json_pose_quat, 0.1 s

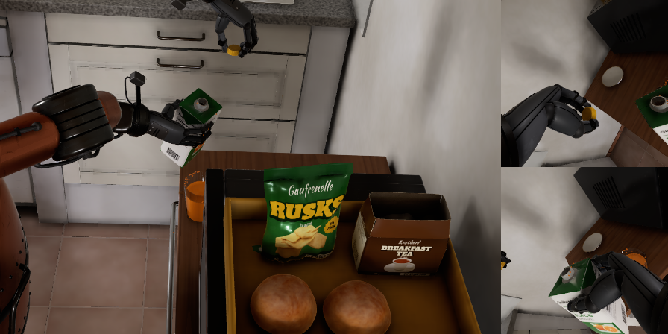R 496 310 1078, 61 78 -13, 68 -60 -41, 58, tips 4 4 104, 18 74 105, 3 77 106, -10 80 102. L 566 390 1181, 1 -1 -100, -95 30 -1, 20, tips 12 -24 104, 17 -57 105, 3 -56 105, -11 -52 102. Camera 463 -847 2019, 10 73 -68, 99 -5 9
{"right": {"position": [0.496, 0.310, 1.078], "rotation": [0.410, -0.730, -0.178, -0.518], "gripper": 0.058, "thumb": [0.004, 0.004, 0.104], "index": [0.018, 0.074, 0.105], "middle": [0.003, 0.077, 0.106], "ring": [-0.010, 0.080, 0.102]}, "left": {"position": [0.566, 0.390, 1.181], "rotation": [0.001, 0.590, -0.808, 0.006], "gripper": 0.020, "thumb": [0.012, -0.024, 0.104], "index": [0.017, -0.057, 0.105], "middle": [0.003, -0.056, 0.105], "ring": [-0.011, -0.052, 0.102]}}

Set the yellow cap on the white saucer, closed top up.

{"right": {"position": [0.516, 0.331, 1.081], "rotation": [0.377, -0.709, -0.242, -0.545], "gripper": 0.043, "thumb": [0.014, 0.048, 0.093], "index": [0.017, 0.047, 0.101], "middle": [0.003, 0.057, 0.103], "ring": [-0.010, 0.074, 0.102]}, "left": {"position": [0.566, 0.389, 1.181], "gripper": 0.006, "thumb": [0.013, -0.036, 0.100], "index": [0.018, -0.048, 0.103], "middle": [0.004, -0.051, 0.103]}}
